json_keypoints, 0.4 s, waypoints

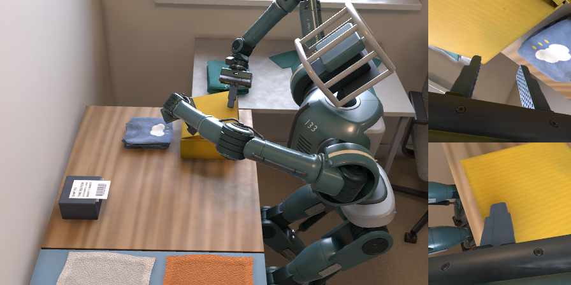R 329 -267 147, 18 72 -67, 97 -26 -1, 0. L 500 -216 138, -6 -70 -71, 92 23 -30, 50. Base. Camera 432 1168 1220, -3 -75 -66, -100 1 3
{"right": {"points": [307.3, -352.8, 227.8, 319.8, -264.0, 147.4, 339.2, -269.1, 147.2]}, "left": {"points": [507.2, -131.8, 222.9, 532.4, -207.8, 127.0, 468.0, -224.0, 148.2]}, "base": [0.0, 0.0, 0.000]}

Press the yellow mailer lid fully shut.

{"right": {"points": [303.9, -352.2, 216.1, 316.1, -263.5, 135.6, 336.1, -268.8, 135.4]}, "left": {"points": [507.0, -77.7, 229.5, 556.3, -150.8, 141.0, 488.3, -165.9, 142.9]}, "base": [0.1, 0.0, 0.000]}
